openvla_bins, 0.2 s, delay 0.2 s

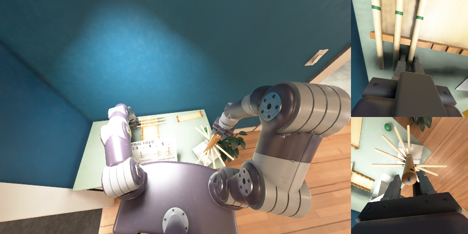R 240 102 662, 0 56 83, 81 48 -33, 47. L -353 89 1045, 0 58 82, 18 80 -57, 23. Base. Camera 933, 0 -57 -82

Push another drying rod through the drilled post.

128 128 128 128 128 128 6 128 128 128 128 128 128 0 128 128 128
